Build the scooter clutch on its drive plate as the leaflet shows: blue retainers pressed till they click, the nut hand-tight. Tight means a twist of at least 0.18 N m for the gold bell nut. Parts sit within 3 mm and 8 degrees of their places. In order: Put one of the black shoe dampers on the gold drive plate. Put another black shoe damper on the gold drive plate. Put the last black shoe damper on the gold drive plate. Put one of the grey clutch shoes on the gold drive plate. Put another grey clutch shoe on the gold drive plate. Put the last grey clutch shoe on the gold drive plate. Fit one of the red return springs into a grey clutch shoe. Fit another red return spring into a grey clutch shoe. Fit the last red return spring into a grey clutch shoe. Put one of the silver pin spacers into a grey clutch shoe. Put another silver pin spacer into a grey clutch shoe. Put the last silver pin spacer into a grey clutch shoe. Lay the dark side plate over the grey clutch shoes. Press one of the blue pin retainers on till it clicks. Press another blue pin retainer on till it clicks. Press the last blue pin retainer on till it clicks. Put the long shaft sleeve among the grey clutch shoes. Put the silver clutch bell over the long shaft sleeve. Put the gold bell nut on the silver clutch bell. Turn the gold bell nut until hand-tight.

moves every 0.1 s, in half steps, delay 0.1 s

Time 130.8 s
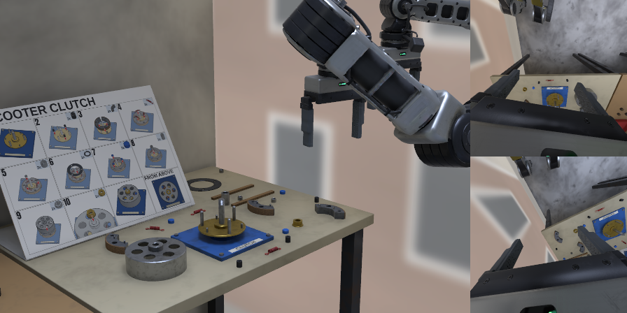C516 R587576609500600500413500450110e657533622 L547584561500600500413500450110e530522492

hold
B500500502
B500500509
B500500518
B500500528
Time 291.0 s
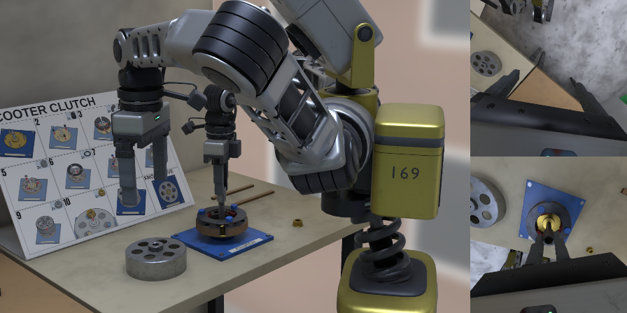C516 R491626607500600500528500596021e542563657 L464584490500600500472500404110e500522428

R500528500
R500528500
R500528500
R500528500
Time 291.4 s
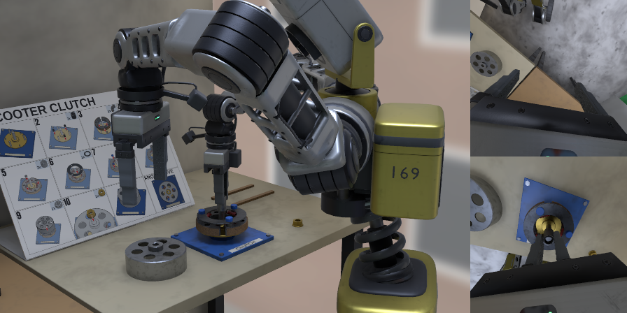C516 R491633607500600500528500596021e542566657 L464584490500600500472500404110e500522428

R500528500
R500526500e496504499
R500520500e496500499
R500512500
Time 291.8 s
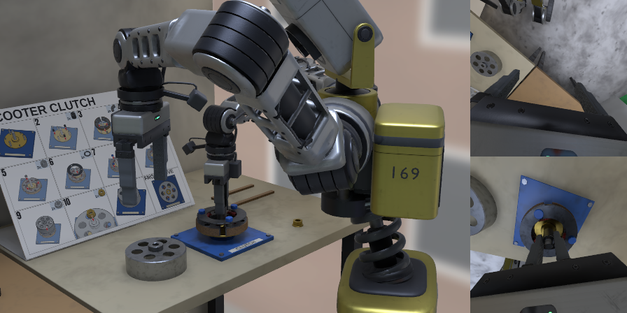C516 R491638607500600500528500596021e541567656 L464584490500600500472500404110e500522428

hold
hold
hold
R500502500500500500510
R500502500500500500505
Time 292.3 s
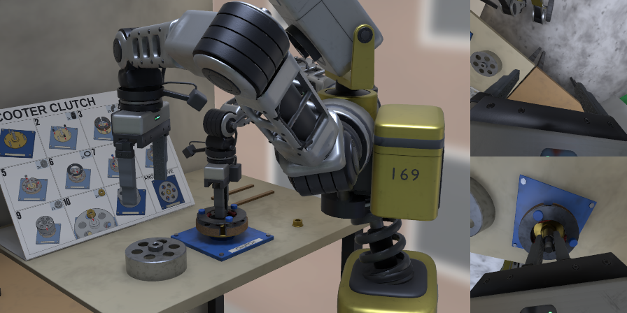C516 R491639607500600500528500596021e541567656 L464584490500600500472500404110e500522428

hold
hold
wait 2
R500482500
R500460498
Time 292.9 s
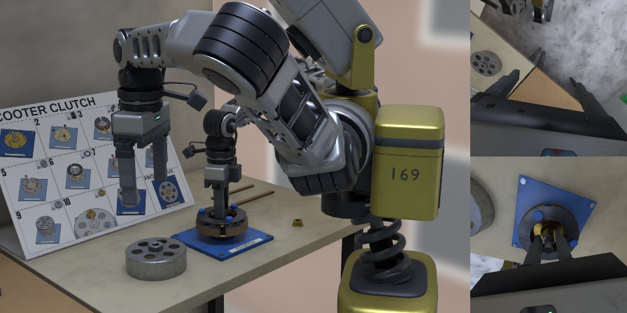C516 R491640607500600500528500596026e541567656 L464584490500600500472500404110e500522428

R495440495
R488428488500500500505
R471430470
R452444451500498500504
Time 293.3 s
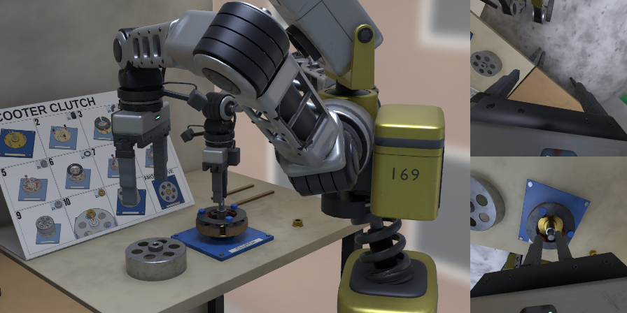C516 R489626605499600500528500596031e538562655 L464584490500600500472500404110e500522428

R440470436500496498500e413474461
R435496431500496498504e410482453
R435514431500496500500
R435524431500496502504
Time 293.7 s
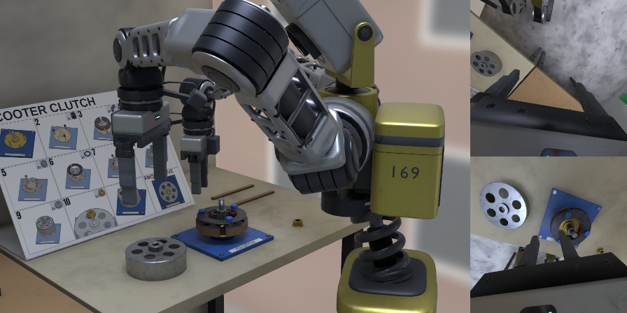C516 R478620593500600500526500597039e523558648 L464584490500600500472500404110e500521428

R435530431
R437536435500498500503
R445542442500496500500
R454548452
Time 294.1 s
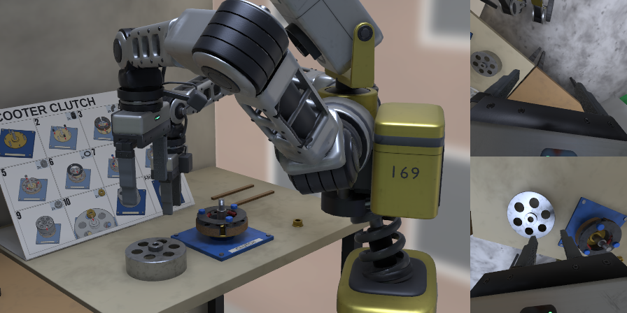C516 R462627576501600500523499597046e503562631 L464584490500600500472500404110e500522428

R471544472
R489534492
R498520500
hold
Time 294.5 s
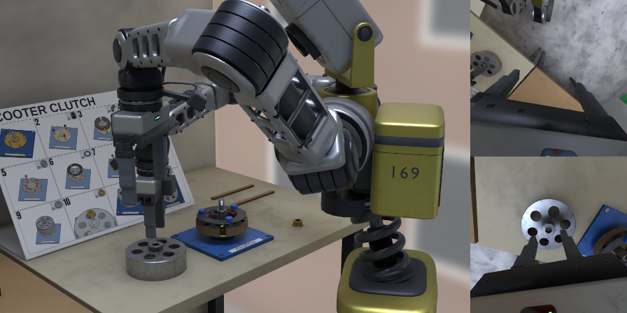C516 R457635571501600500522499598046e499566627 L464584490500600500472500404110e500522428

hold
hold
hold
R498518500
R496534501498498500500
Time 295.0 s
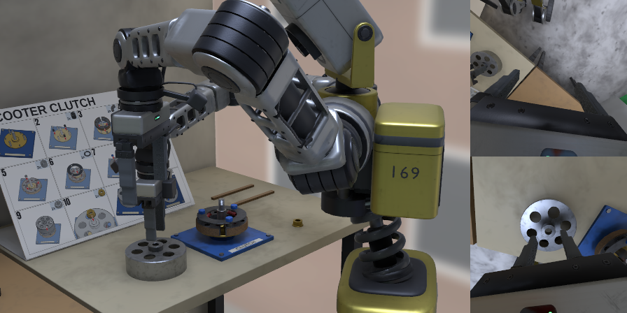C516 R457637571500600500522500598046e499567627 L464584490500600500472500404110e500522428

R498536500
R500526500
R500514500
R500504500
